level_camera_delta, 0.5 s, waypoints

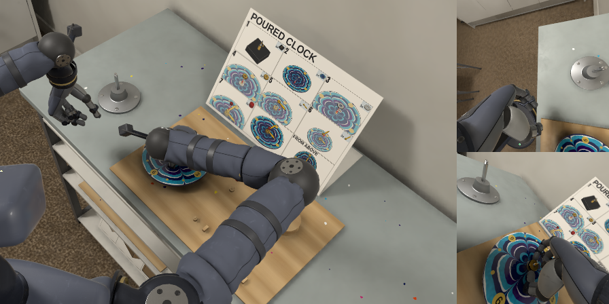R -59 1074 775, 1 100 3, 36 -3 93, 14, tips 17 26 106, 18 65 108, 6 45 63, -10 43 55, -22 42 51. L -276 966 805, 57 82 -8, 81 -58 -11, 32, tips 15 -23 124, 24 -70 125, 6 -70 125, -10 -41 66, -22 -39 60. Base. Camera 1112, 5 80 59, 100 -6 0

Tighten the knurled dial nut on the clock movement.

R498499500500402501501t500500500i499502499m500499510r500498510l500499506 L500500500500500500499t500500500i500500500m500500500r500500499l501500499 B500500500
